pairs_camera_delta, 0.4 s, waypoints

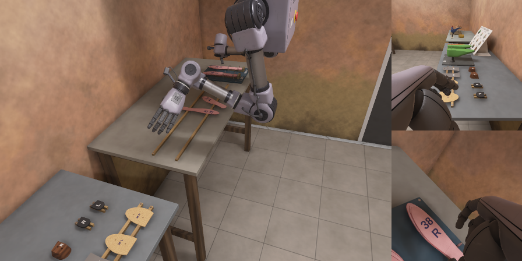R 185 -469 1880, 16 73 66, 18 -68 71, 30, tips 15 16 108, 24 77 109, 5 44 74, -11 40 66, -27 38 59. L -150 -43 1065, -54 66 52, 14 -55 83, 96, tips 15 12 123, 26 -105 124, 5 -106 125, -16 -106 122, -40 -102 103. Base. Camera 1628, -9 -81 -58

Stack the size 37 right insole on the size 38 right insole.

R: position x=-13 y=+12 z=-55 rotation rx=+5.8 ry=-14.6 rz=-21.0 grip=-1 thumb thumb_x=+0 thumb_y=+0 thumb_z=+0 index index_x=+1 index_y=+0 index_z=+0 middle middle_x=+0 middle_y=+0 middle_z=+0 ring ring_x=+0 ring_y=+0 ring_z=+0 little little_x=+0 little_y=+0 little_z=-1 | base forward=+0 left=+0 turn_left=+0.0
